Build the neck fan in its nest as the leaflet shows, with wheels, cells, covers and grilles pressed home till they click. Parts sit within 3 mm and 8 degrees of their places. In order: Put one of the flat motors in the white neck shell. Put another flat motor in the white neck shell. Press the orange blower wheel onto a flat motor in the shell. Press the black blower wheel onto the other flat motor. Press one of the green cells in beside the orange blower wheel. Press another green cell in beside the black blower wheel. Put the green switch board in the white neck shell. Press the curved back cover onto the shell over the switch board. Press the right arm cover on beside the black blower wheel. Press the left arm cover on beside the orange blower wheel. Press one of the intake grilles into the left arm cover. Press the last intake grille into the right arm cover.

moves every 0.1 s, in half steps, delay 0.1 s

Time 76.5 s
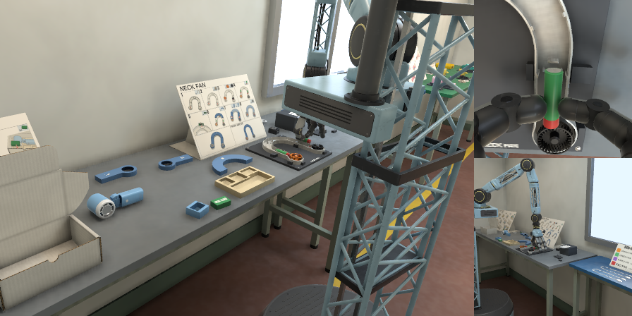C524 R586644643499600500567500575010t500482657i530605671m500515660r470605672e588461625

R500516498
R501530496t500502500
R501526496t500501500m500499500
R500506500t500499500m500501500
R500492500
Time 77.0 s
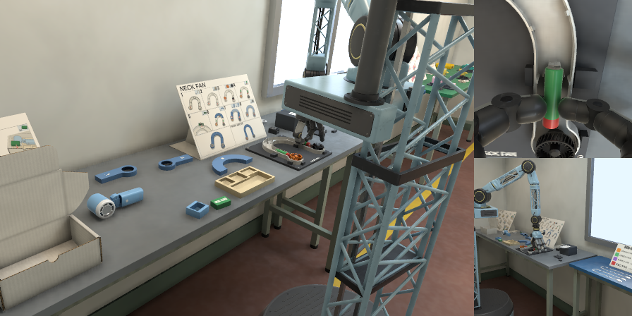C524 R586648643500600500567500575010t500482658i530605671m500515660r470605672e588464627

R500488500t500501500i500519486m500499500r500520485
R500488500t500503499i500515490m500496499r500516489
R500488500t500502500i500517488m500499500r500517487
Rt500501500
Rt500501500i500501499m500498500r500501499
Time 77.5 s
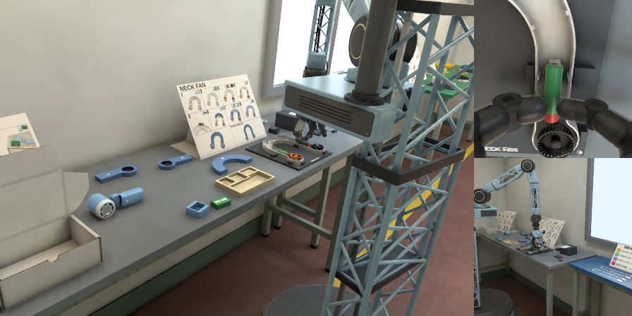C524 R586646643500600500566500575007t500483657i530623659m500513659r470623659e588462626

R500506500i500501499m500499501r500502498
R500512500t500500501m500500501r500502498
R500516500t500502499i500498502m500497499r500501499
R500514500t500501500i500501499m500499500r500503497
R500512500i500499500r500503497
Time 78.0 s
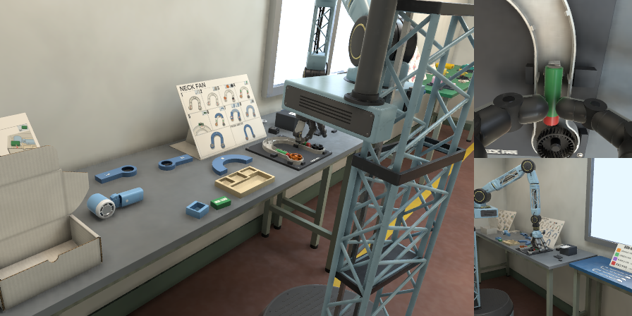C524 R586648643500600500567500575006t500483658i530623658m500513660r470621660e588464627

R500514500t500502499i500497503m500496498r500500499
R500512500i500492506r500497502
Ri500495504m500497499
R500498500t500501500i500502498m500499500r500503498
R498490500t500499500i500509492m500501501r500507495
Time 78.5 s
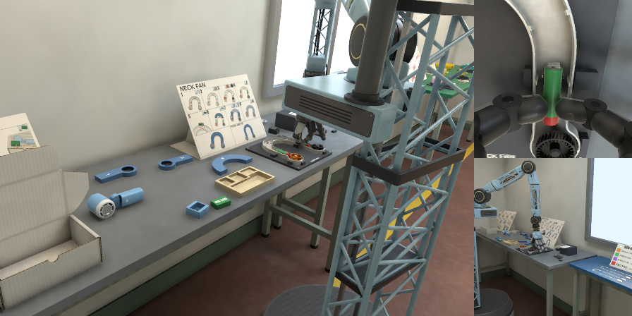C524 R586649643499600500566500575006t500483657i530614666m500512659r470614666e588465628

R500486500i500508493m500502501
R500488498i500506495m500504501r500506495
R500492500i500502498r500505496
Ri500503497
Ri500504497r500502498
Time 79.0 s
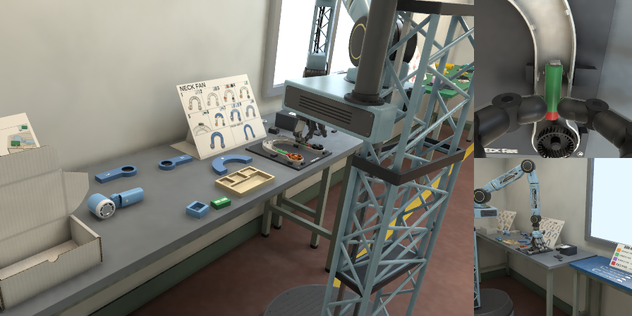C524 R586647643500600500566500575009t500482657i530621660m500515660r470623659e588463626

Rm500501500
Rt500499501m500502500r500502498
R496492497r500503497
R487486491m500501500
R466484475500494500500t500499500
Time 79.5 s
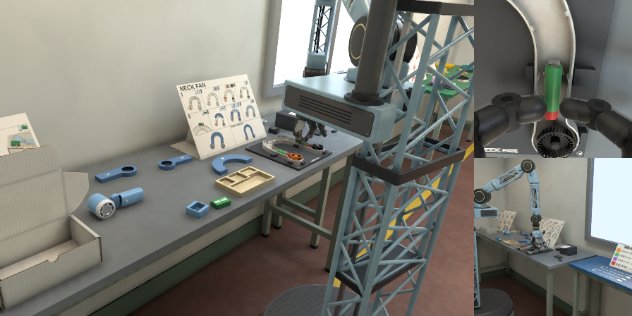C524 R585646642500600500567500575012t500482658i530624657m500517660r470622659e587461625

R442488456498488500500
R419492435498474498500r500504496
R408492420500462498500
R404494409500454500500
R405496405500450500500
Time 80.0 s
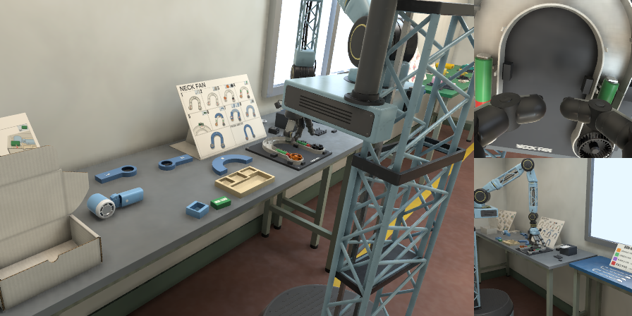C524 R567643627500600500549500587013t500481658i530624657m500517660r470622659e568458618

R405498404500448500500
R405498404498448500500
R409496406498448500500
R410496409500448502500
R410498411500450502500
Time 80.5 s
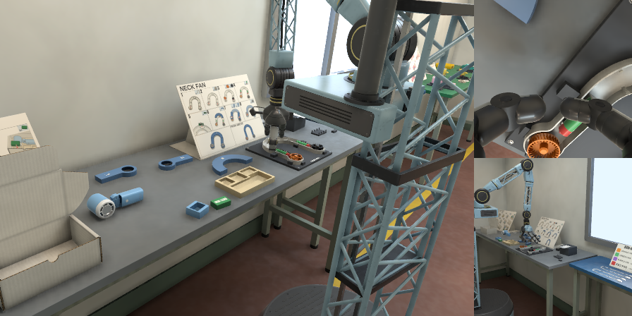C524 R544642602500600500504500600013t500481658i530624657m500517660r470622659e541457604

R411498417500452500500
R412498421498454500500e418498422
R411498423498454500500e429498425
R411500427500454500500e431500417
R408500431500454500500e433500407
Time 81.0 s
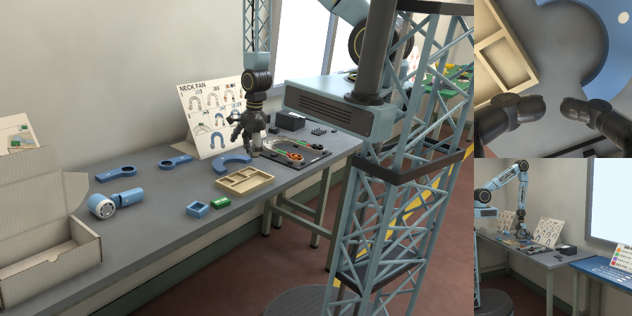C524 R521642581500600500462500592013t500481658i530624657m500517660r470622659e519457582

R404498432500454500500
R399498435500454500500
R394500436500452500500
R386500436500450500500
R384500440500448502500
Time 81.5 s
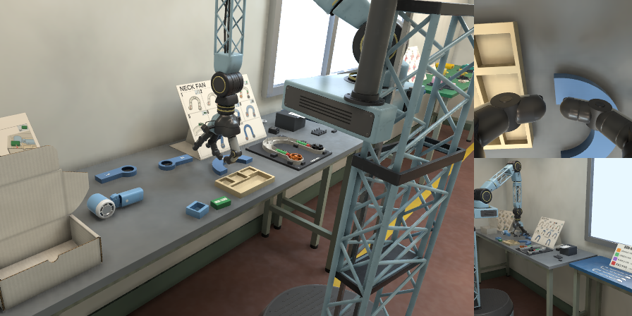C524 R495642563501600500427500568013t500481658i530624657m500517660r470622659e505458556

R380500445500448502500
R377500451500448500500
R374500456500448500500
R373500460500446502500
R372500466500448502500
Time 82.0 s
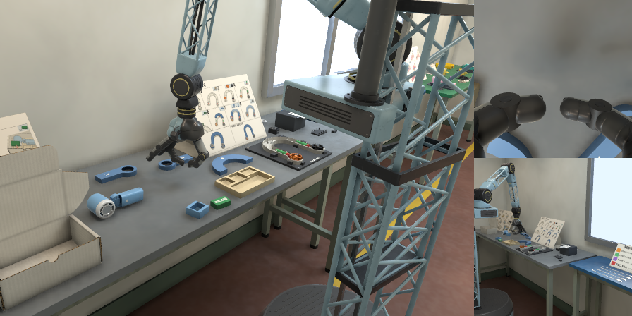C524 R463642549501600500404501527013t500481658i530624657m500517660r470622659e497463540

R370500468500448502500
R371502470500448500500
R371502474500448502500
R370502478500448502500
R369502480500448502500
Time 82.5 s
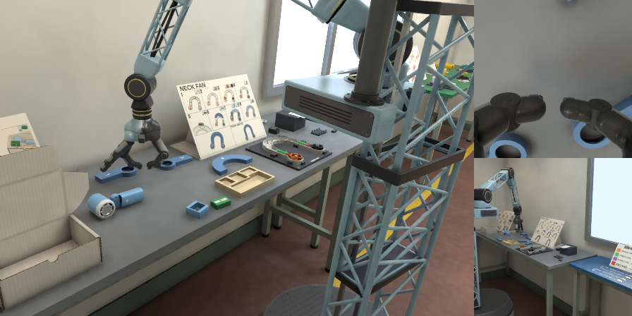C524 R430642541501600500402501479013t500481658i530624657m500517660r470622659e489477539

R369504480500448502500e469576500
R371504480500450502500e470582498
R378504478500452502500
R385504481501456504500
R400506482501464504500
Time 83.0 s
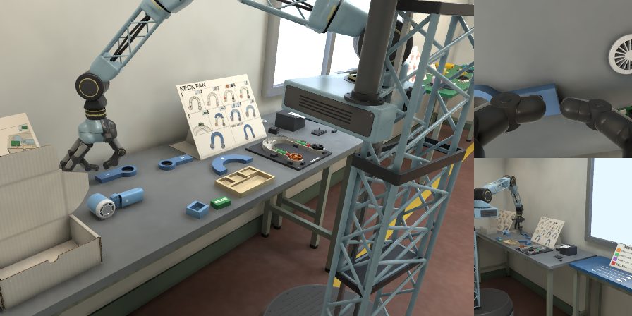C524 R397643535502600500422501438013t500481658i530624657m500517660r470622659e482499538

R411506478500472502500
R419506478500478502500
R431508478500484502500
R447510481501492504500
R468508487
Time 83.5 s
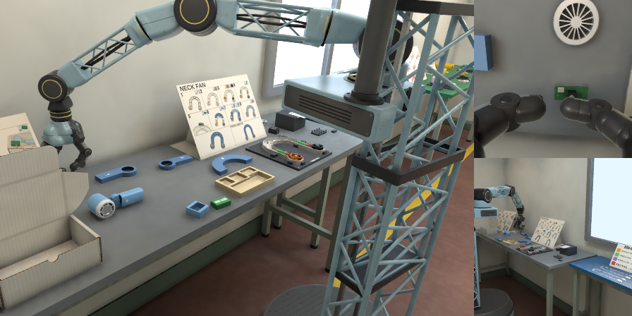C524 R375644530501600500437501422013t500481658i530624657m500517660r470622659e478525533

R487502493500500502500
hold
hold
R496522499
R493540496
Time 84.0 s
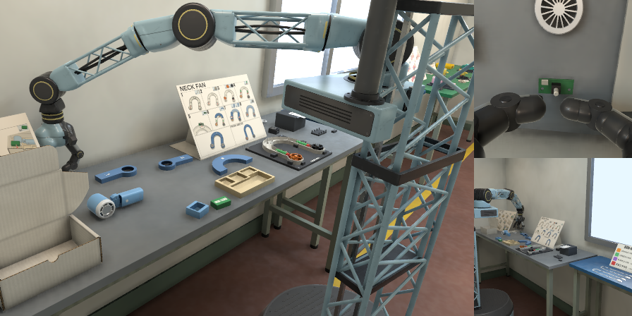C524 R372645529500600500438500422013t500481658i530624657m500517660r470622659e477530531

R495548495500498500500
R496534497
R502518500
R502506500
hold
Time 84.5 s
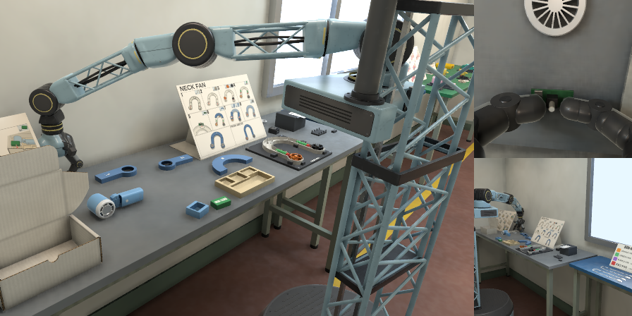C524 R371654528500600500438500421013t500481658i530624657m500517660r470622659e478539530

Rt500502500m500498500r500502498
Rt500505500m500495500
Rm500495500
Rt500505500m500495500r500503497
Rt500504500m500495500
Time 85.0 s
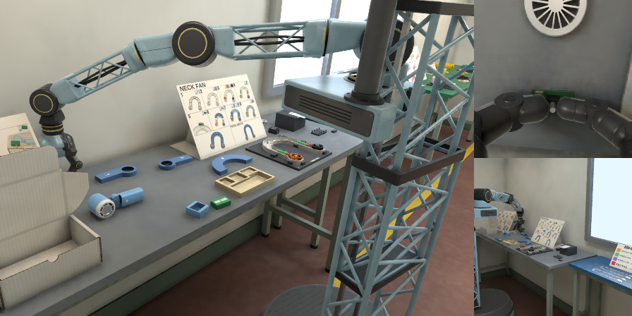C524 R371654528500600500438500421005t500485658i530624657m500513660r470621660e478539530

Rt500500499m500498499
Ri500495504m500497498r500501499
Ri500493506r500499500
Ri500493506r500499501
Ri500494505m500498499
